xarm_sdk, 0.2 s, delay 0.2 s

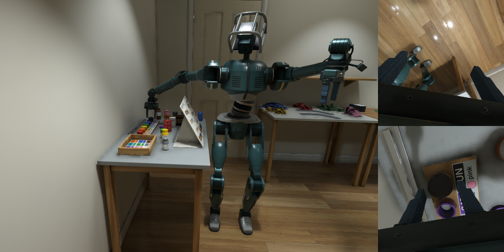R -241 -704 846, -11 -10 -99, -4 99 -10, 54. L 533 270 1161, 0 1 -100, 71 -71 0, 110. Base. Camera 1455 -254 1299, -95 -7 -29, -8 100 2
right.set_servo_cartesian([-241.0, -704.0, 846.3, -174.3, -6.6, -178.6])
right.set_gripper_position(419)
left.set_servo_cartesian([533.4, 270.1, 1160.8, -179.8, -0.3, 44.9])
left.set_gripper_position(850)
base.move(0.0, 0.0, 0.0)

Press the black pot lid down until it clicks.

right.set_servo_cartesian([-243.9, -705.6, 834.0, -172.8, -8.4, -178.8])
left.set_servo_cartesian([533.4, 269.4, 1160.4, -179.8, -0.4, 44.9])
base.move(0.0, 0.1, 0.0)
